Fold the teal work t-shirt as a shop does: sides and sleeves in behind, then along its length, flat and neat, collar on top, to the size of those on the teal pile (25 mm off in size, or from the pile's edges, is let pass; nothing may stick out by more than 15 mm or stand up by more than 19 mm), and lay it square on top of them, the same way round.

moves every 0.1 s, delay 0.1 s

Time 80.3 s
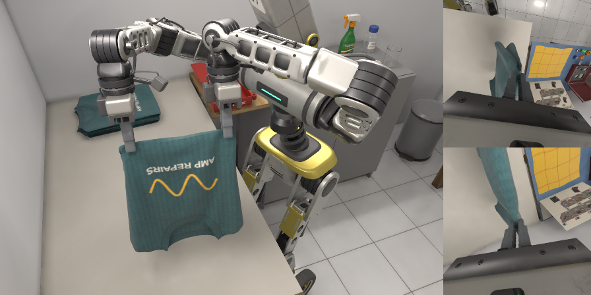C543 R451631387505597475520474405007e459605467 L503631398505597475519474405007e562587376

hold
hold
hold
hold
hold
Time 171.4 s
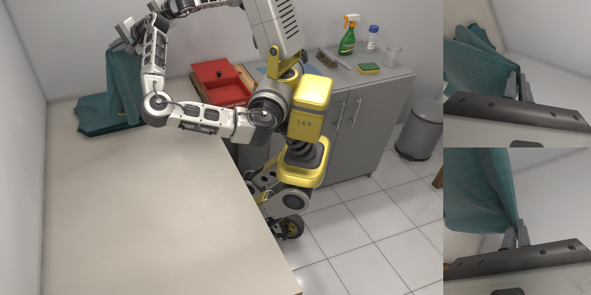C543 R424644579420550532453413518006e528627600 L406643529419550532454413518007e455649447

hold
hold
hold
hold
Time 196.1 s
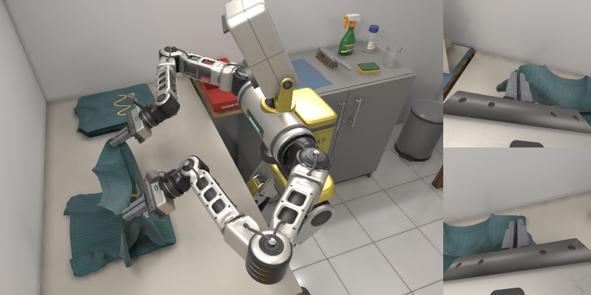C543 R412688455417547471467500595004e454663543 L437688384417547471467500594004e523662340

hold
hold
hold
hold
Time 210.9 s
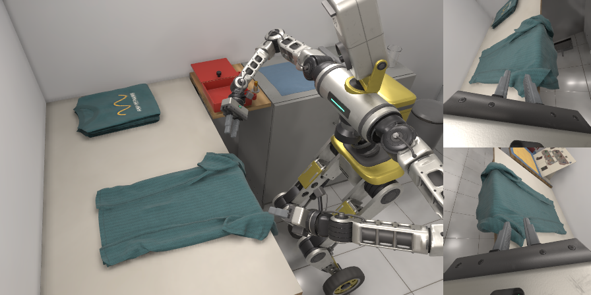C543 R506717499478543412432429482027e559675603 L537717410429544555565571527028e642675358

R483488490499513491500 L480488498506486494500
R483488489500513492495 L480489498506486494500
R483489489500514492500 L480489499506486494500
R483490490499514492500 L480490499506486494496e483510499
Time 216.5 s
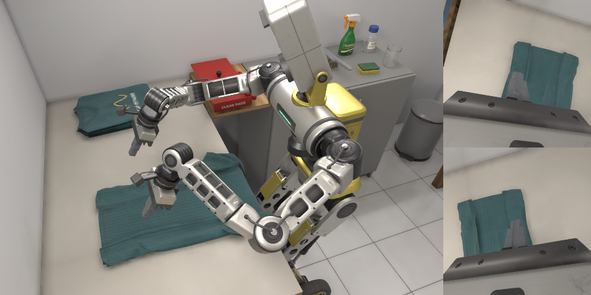C543 R425702456453587484467500594000e473689525 L446702395453587484467500595000e526683366

B509500500
B510500501
B510500500
B511500500
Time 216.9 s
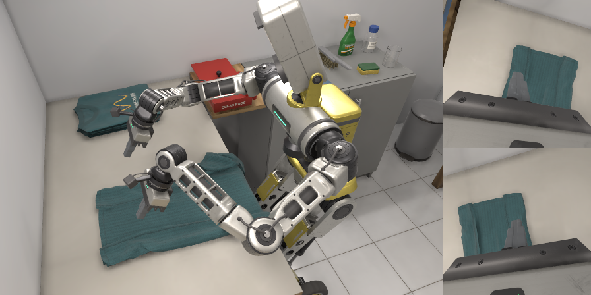C543 R421702455453587484467500594000e469689523 L442702394453587484467500595000e522683365

B511500500
B510500500
B510500500
B510500500
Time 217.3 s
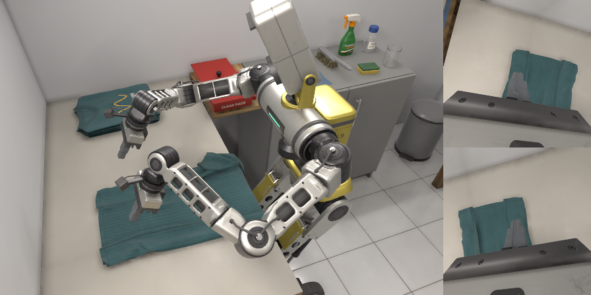C543 R416701453453587484467500594000e465689522 L438701392453587484467500595000e518683363

B510500500
B509500500
B509500500
B508500500
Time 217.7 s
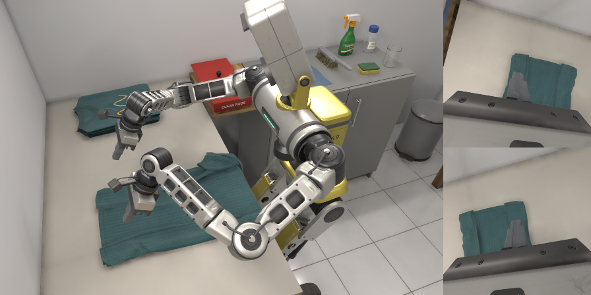C543 R412701452453587484467500594000e461689520 L434702391453587484467500595000e514683362

B507500500
B507500500
B506500499
B505500499
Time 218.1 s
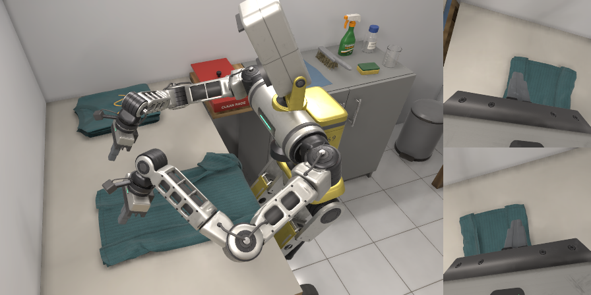C543 R409702451453587484467500594000e458689519 L430702390453587484467500595000e511683361

B504500500
B503500501
B502500500
hold
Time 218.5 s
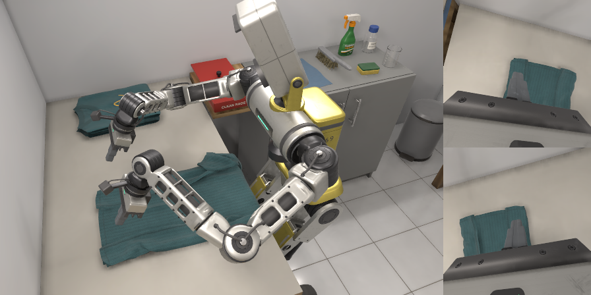C543 R408702451453587484467500594000e456689519 L429702389453587484467500595000e510683361

hold
B501500500
B502500500
B502500500
B503500500
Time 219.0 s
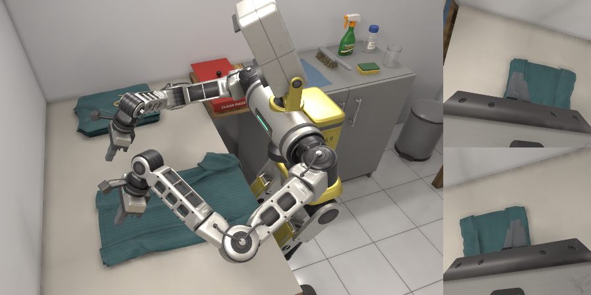C543 R408702451453587484467500594000e456689519 L429702389453587484468500595000e509683360

B504500500
B504500500
B504500500
B504500500
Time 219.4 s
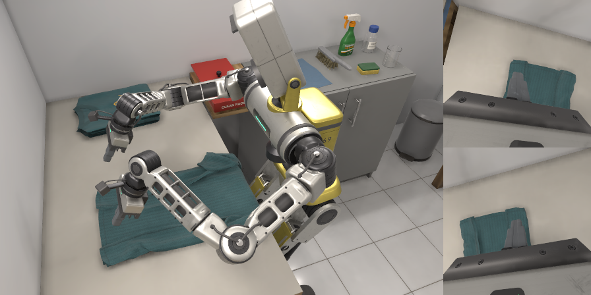C543 R406702450453587484467500594000e454689518 L427702389453587484468500595000e507683360

B505500500
B505500500
B505500500
B505500500
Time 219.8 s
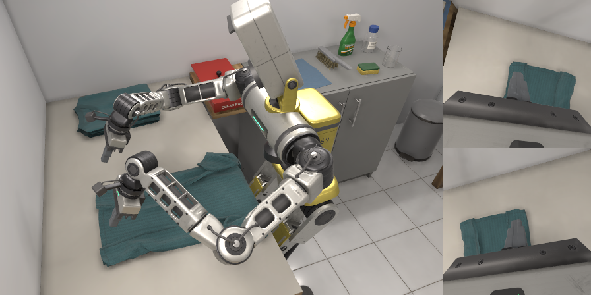C543 R404702449453587484467500594000e452689517 L425702388453587484468500595000e505683359

B505500500
B505500500
B504500500
B504500500
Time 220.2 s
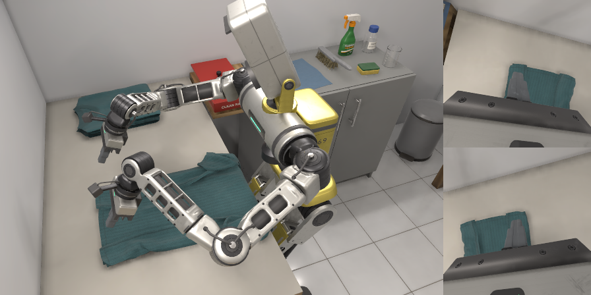C543 R402702449453587484467500594000e450689517 L423702387453587484468500595000e503683358

B503500500
B503500500
hold
B501500500
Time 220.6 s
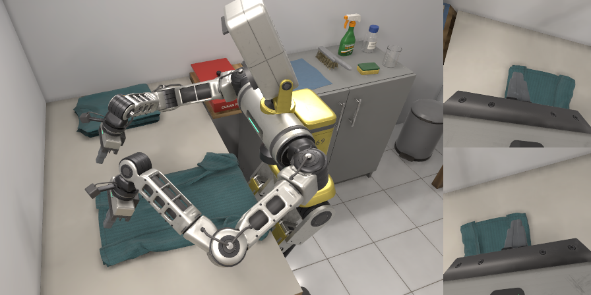C543 R401701448453587484467500594000e449689516 L422702387453587484468500595000e502683358

hold
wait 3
R499504499 L499504500
R498510498 L497510500
R496519497 L494519501500499501500
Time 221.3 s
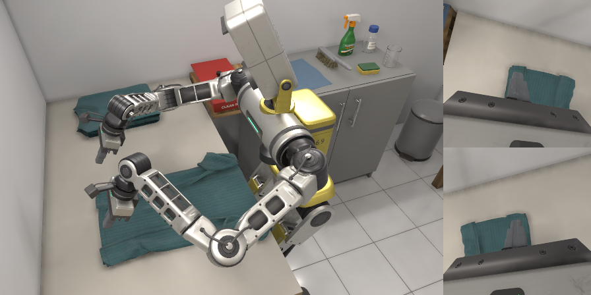C543 R400703448453587484467500594000e449690516 L421703387453587484468500595000e502684358

R494526496499500501500 L492526501
R493535495 L492534501
R492540495500500501500 L492540501499500501500
R494542495 L493543501
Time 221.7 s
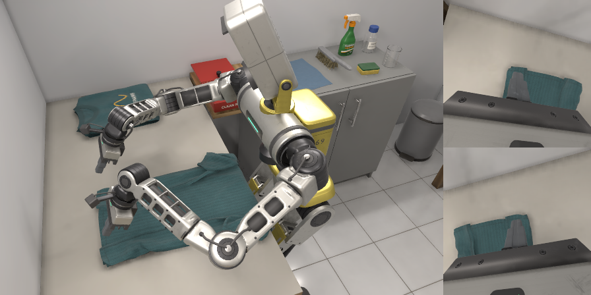C543 R398716446452586483467500595000e451696517 L418716387452586483467500594000e503690360

R496542497499500501500 L494542501500500502500
R497539498499500502500 L496538501
R498534499 L498533500
R499526499 L499527500
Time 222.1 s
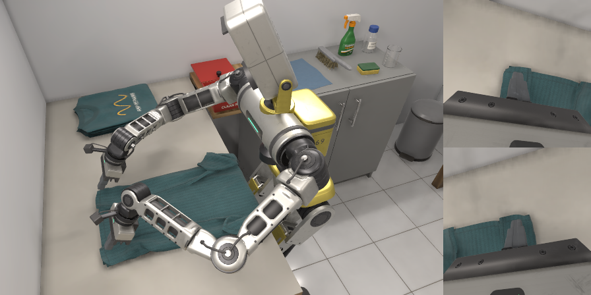C543 R396733445450585483467500595000e455703517 L416733388450585483467500594000e505698361

R500520500 L499520500
R500513500 L500513500
R500508500 L500507500
R498503499 L498503499499500501500
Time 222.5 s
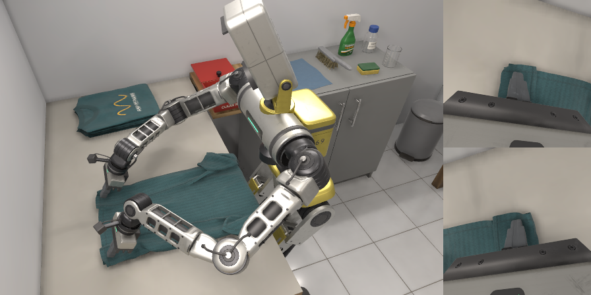C543 R396741445450585483467500595000e456705518 L416741388450585483467500594000e506700362

R496501499 L496501498
R492501497500500501500 L492501497
R487501495 L488500496
R482501494 L483500494500500501500
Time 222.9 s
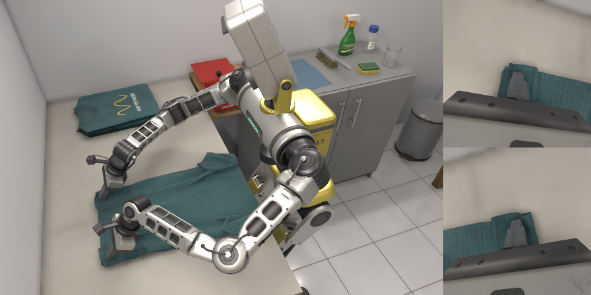C543 R393742444449584483467500594000e455704515 L413742387450584482467500594000e504700364

R479500493499500501500 L479500492
R477501492 L476500492
R476500491 L475501491
R476500492 L476500491500501501500
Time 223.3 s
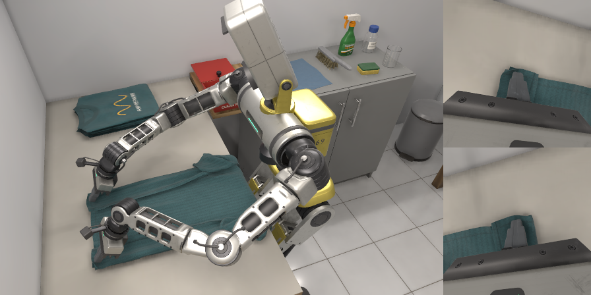C543 R384742440449584482467500594000e454701507 L403742383449584482467500594000e499697370

R477500492500500501500 L478500492
R481501493 L481500493499500501500
R485501495500500501500 L485501495
R490500497 L490500497
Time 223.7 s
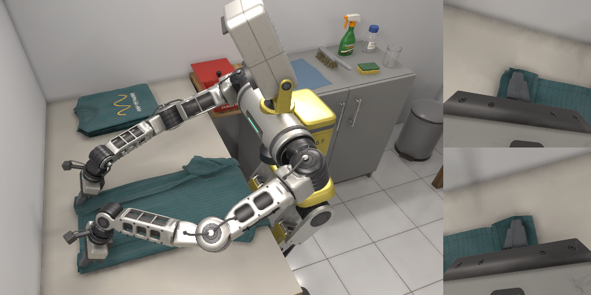C543 R375742437448584482467500594000e453697499 L395742380448584482467500594000e493693377

R494501498499500501500 L495500498500500501500
L498500499
hold
L499501500
